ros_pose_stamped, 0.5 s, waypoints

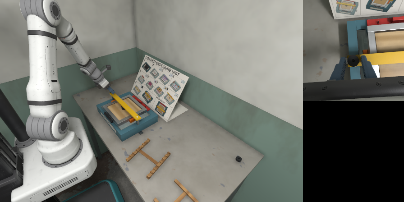R 403 324 127, 47 5 -88, 11 -99 1, 34. Base. Camera 164 -589 735, 40 68 -61, 86 -52 -1
pose: {position: {x: 0.4032, y: 0.3245, z: 0.1274}, orientation: {x: -0.968, y: -0.056, z: -0.243, w: 0.011}}
gripper: {position: 0.0342}
base: {forward: 0.0000, left: 0.0000, turn_left: 0.000}

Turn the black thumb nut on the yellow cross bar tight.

pose: {position: {x: 0.4074, y: 0.3252, z: 0.1241}, orientation: {x: -0.998, y: -0.057, z: -0.002, w: -0.001}}
base: {forward: 0.0002, left: 0.0000, turn_left: 0.000}
